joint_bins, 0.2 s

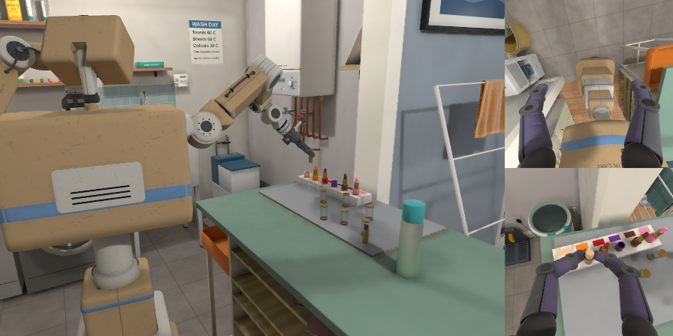R joints -20 129 -16 93 -64 -8 -69, 258 -771 159, -8 -70 -71, -99 11 1, 9, tips 0 -13 145, 0 13 146. L joints 144 -12 -128 64 -74 67 -113, 404 70 285, 0 0 -100, 0 -100 0, 126, tips 0 75 146, 0 -74 147. Torso joints 479. Base. Camera -961 -63 501, 90 -34 -27, -36 -93 -2

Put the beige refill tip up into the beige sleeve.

98 128 145 104 141 133 117 0 128 128 128 128 128 128 128 128 128 128 128 128 128 255 128 128 128 128 128 128 128 128 128 128
